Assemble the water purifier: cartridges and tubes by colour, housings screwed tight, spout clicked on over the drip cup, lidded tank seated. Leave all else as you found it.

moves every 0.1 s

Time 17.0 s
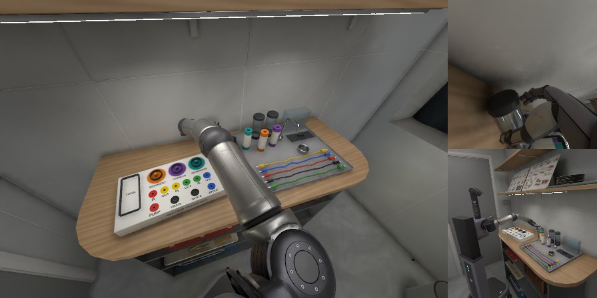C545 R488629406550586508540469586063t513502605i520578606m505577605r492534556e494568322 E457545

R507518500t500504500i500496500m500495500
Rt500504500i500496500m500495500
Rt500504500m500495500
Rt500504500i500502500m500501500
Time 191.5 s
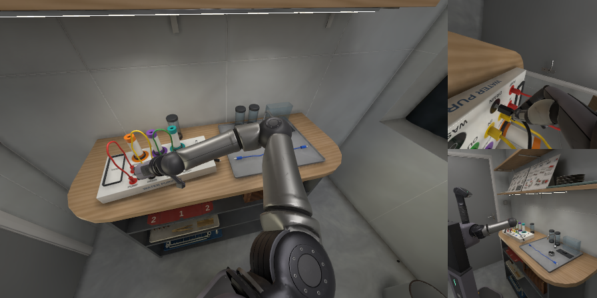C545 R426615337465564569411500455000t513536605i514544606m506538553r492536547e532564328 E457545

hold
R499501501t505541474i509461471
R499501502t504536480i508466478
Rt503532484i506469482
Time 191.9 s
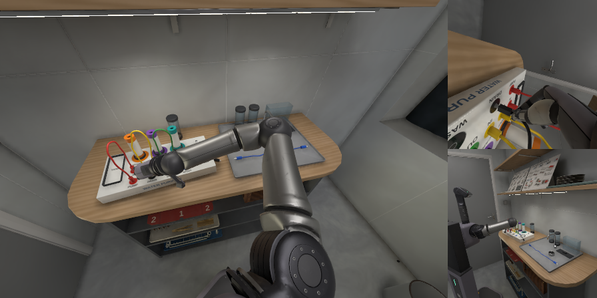C545 R426615337465564569411500455000t513535605i514544606m506538553r492536547e532564328 E457545

R499502501t503529486i506472484
R499505500t502527488i505474486
R499509500t502526489i505475488
R500513500t502525489i505476488
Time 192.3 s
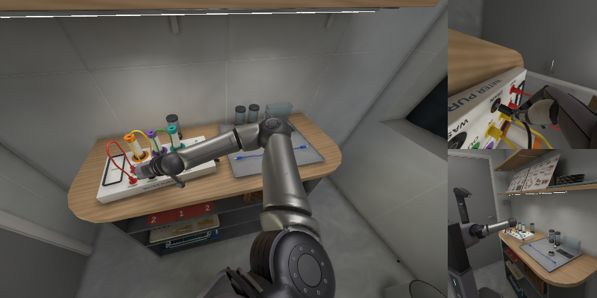C545 R426616338465563569411500455000t513535606i514543606m506538553r492536547e532565328 E457545

R500515500t502524490i505477489
R500517501t502523490
R500518501i504478490
Rt502523491
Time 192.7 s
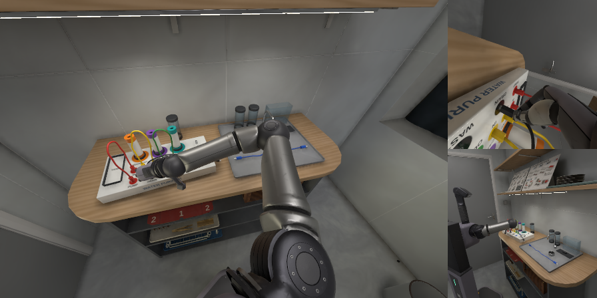C545 R426618338464562569411499454000t510537605i514540605m506538553r492536547e531567329 E457545

hold
Rt505521492
hold
Rt506522492
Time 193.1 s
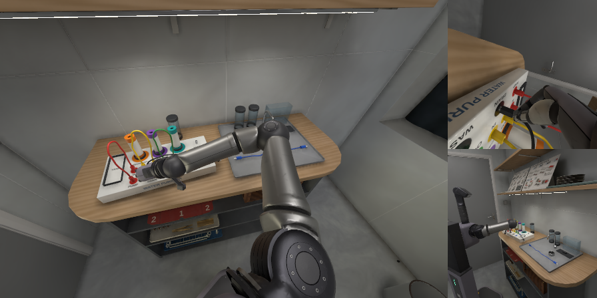C545 R426618338464562569411499454000t509537605i514540605m506538553r492536547e531568329 E457545

hold
hold
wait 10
R501514505
R501515506
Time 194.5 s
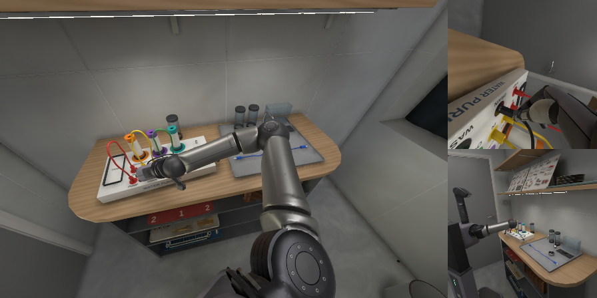C545 R426618338463562569411499454000t509537605i514541605m506539553r492536547e532568329 E457545

R501517506
R501520506
R500524506
R500526506
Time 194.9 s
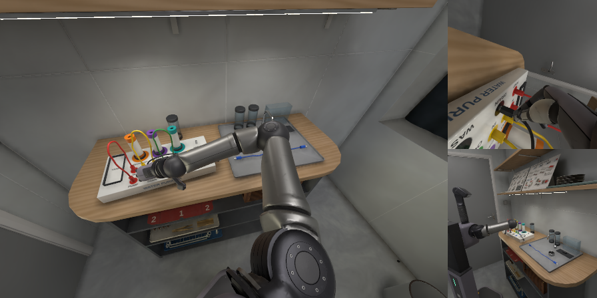C545 R425619339463561570411498454000t509537605i514540605m506539553r492536547e531568330 E457545

R500527506
R500522506
R499516506
R499508505
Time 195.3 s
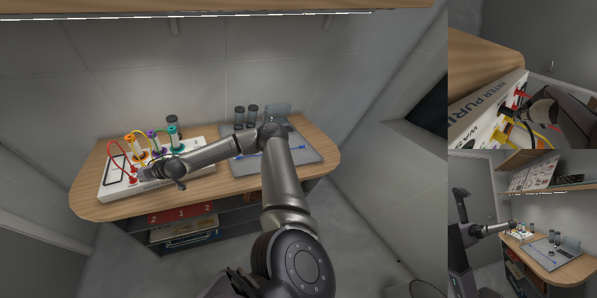C545 R425620339463561570411498454000t509536605i514540605m506539553r492536547e531569331 E457545

R499502504
R499498503
R499497503
hold
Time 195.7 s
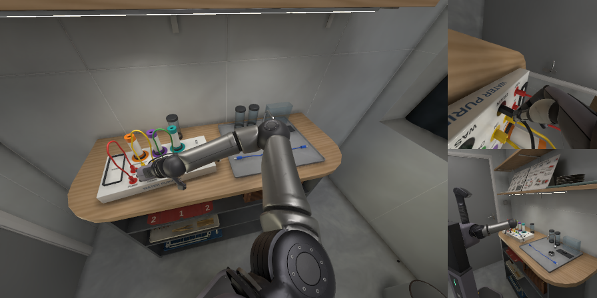C545 R426619338465564568411500455000t509536605i515540604m506539553r492536547e532566329 E457545

hold
hold
hold
hold
hold
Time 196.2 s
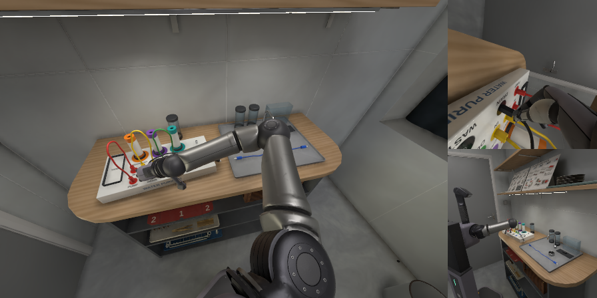C545 R426619338465564568411500455000t509536605i515539604m506539553r492536547e532566328 E457545

hold
hold
hold
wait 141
R499498500t505518493i502487493m500499501r500500501
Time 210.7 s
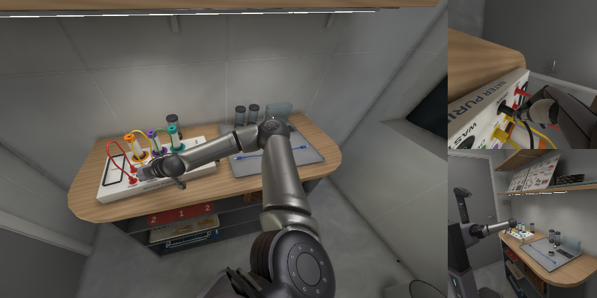C545 R426619338465564568411500455000t509536605i515539604m505539553r492536547e532566328 E457545

R499497500t505505498i500499499m500498503r500499504
R499496500t504492499i498512501m500498507r500498508
R500494498t504488499i498515501m500499508
R503488492t504488499i497516501
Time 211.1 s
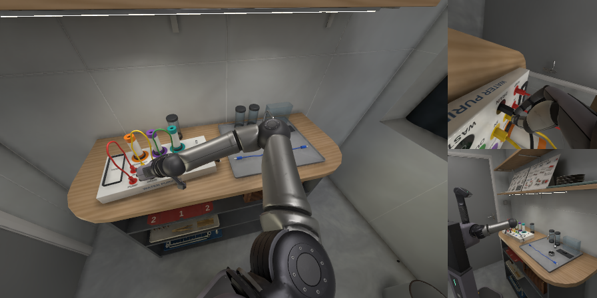C545 R427618337465564569411500455001t512529604i514549605m506536560r492534554e532566328 E457545

R509483485500502500500t501493500i497515501m500500502r500500502
R522482482496511500500t500497500i499505500m500500501
R534483484491521500500i500499500
R544487489487530500500
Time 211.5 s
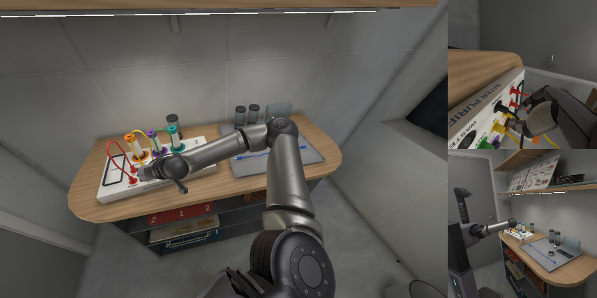C545 R434613333474568569406498467010t512524604i512556605m506536562r492534555e537564327 E457545

R548490494485536500500
R549493499484539501500
R549494503484540502500
R549495507485540503500
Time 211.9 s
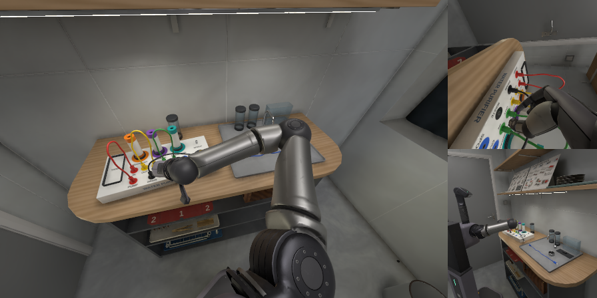C545 R451611333500579561401494509009t512524604i513555605m506536562r492534555e544564326 E457545

R548495510485540503500
R547495514486541503500
R545495517487541504500e518506494
R544496520488541505500
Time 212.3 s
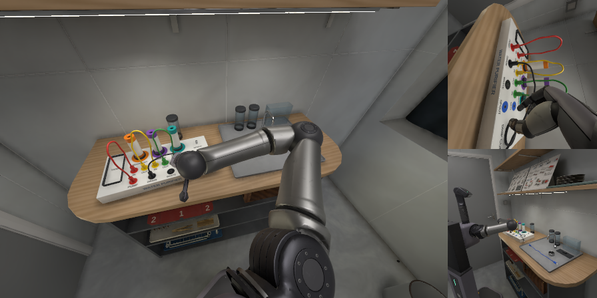C545 R467610337520588543415494552009t512524604i513555605m506536562r492534555e550565323 E457545

R543496524489541505500
R542496527490541506500
R540496530491541506500
R537499530493540506500
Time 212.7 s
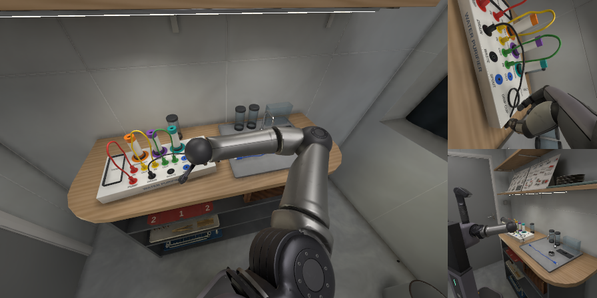C545 R480609345528594521447497585009t512524604i513555605m506536562r492534555e556567321 E457545

R534502529494537506500
R526509523495529504500
R518513516497520503500
R509512508498511501500
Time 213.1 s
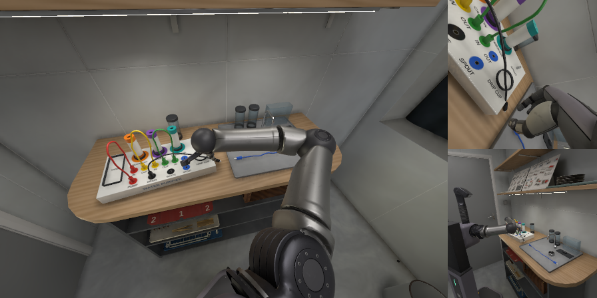C545 R489612352528596507476500597009t512524604i513555605m506536562r492534555e558568320 E457545

hold
hold
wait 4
R498499499
hold
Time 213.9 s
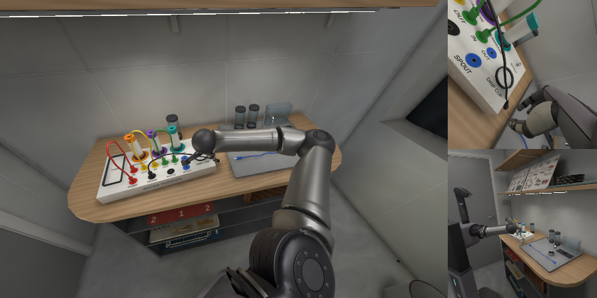C545 R489613352528596506479500598009t512524604i513555605m506536562r492534555e558569320 E457545

hold
hold
hold
R501493491
R503487484
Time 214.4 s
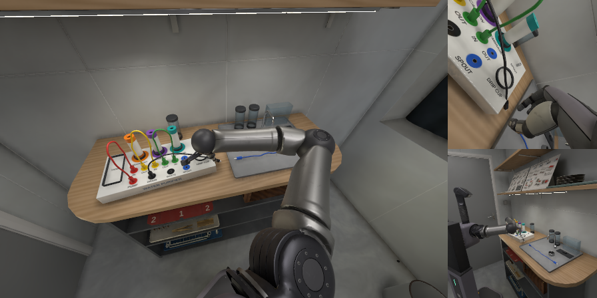C545 R489612351528596506479501598009t512524604i513555605m506536562r492534555e558569320 E457545

R504483478
R504484478
R503489484
hold
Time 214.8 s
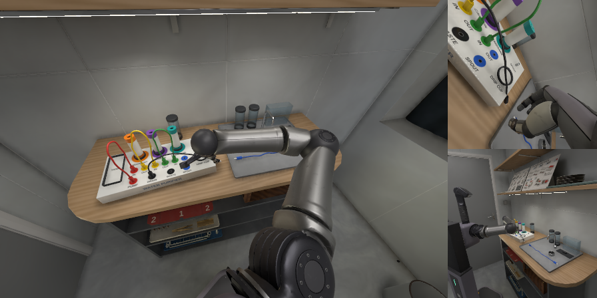C545 R491608345528596506479500598009t512524604i513555605m506536562r492534555e560568319 E457545

hold
hold
hold
R501504507499497503500
R503510517498493507500
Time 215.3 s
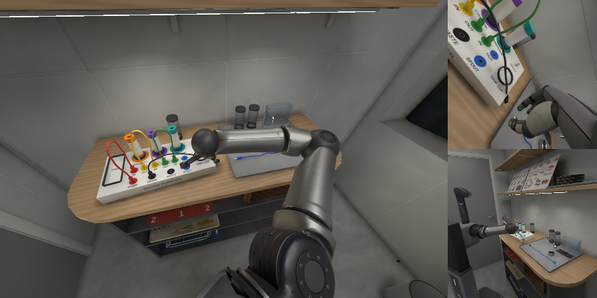C545 R491608346526596506477501597009t512524604i513555605m506536562r492534555e560568319 E457545

R506520530496487512500
R509526540495482515500
R510530544494480517500
R509530543494481517500
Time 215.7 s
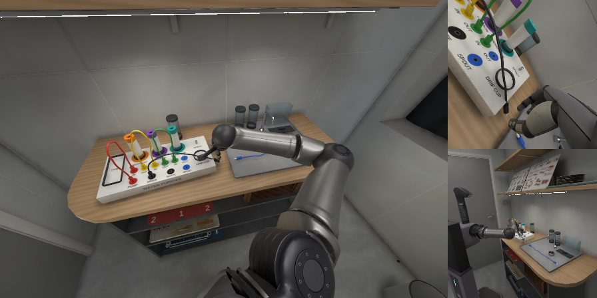C545 R493617358510599502459502591009t512524604i513555605m506536562r492534555e569575313 E457545

R505528533496485513500
R502524521498490509500
R499515510
R499508503
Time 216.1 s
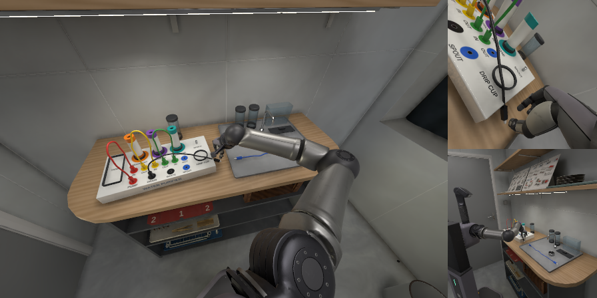C545 R493624365501600500449500586009t512524604i513555605m506536562r492534555e573578310 E457545

hold
hold
hold
R499501499500506500500t500496500i500504500
R498503498500513500500
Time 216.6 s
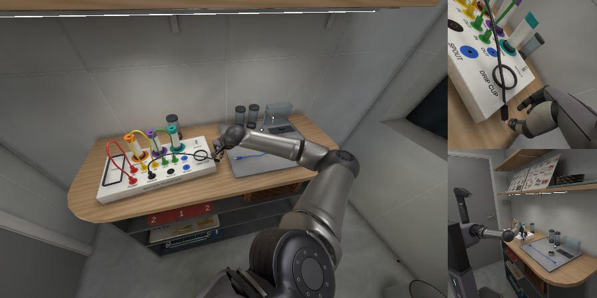C545 R493625365500600500450500587010t512523604i513556605m506536562r492534555e573578310 E457545

R496508497500520500500i500503500
R494513496500522500500
R493516496500517500500
R493517497
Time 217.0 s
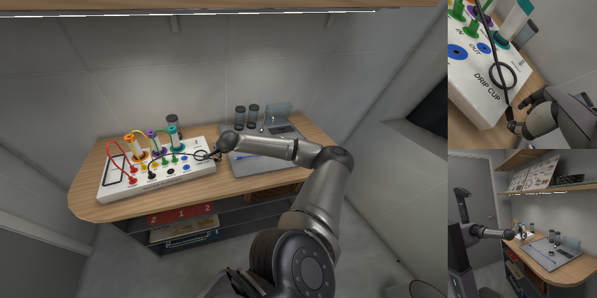C545 R492628364500600500470500595015t512520604i513559605m506536562r492534555e570576313 E457545

R496513498
hold
R499502499
Rt500504500i500496500
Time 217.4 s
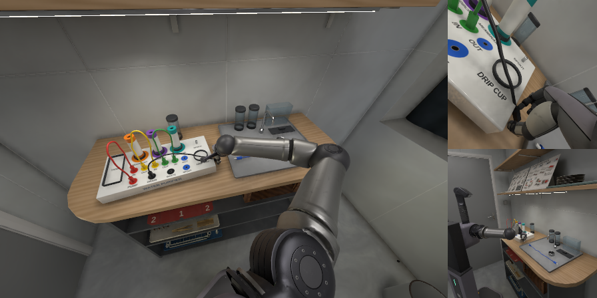C545 R491631364500600500473500596015t512520604i513559605m506536562r492534555e568576314 E457545

hold
Rt500504500i500496500
Rt500504500i500495500
hold
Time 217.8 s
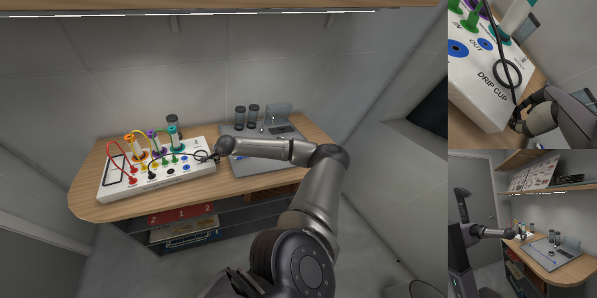C545 R491631364500600500473500596008t512524604i513554605m506536562r492534555e568576314 E457545

Rt500503500i500495500
Rt500503500i501495500
Rt500504500i501495500
Rt501508498i502491497
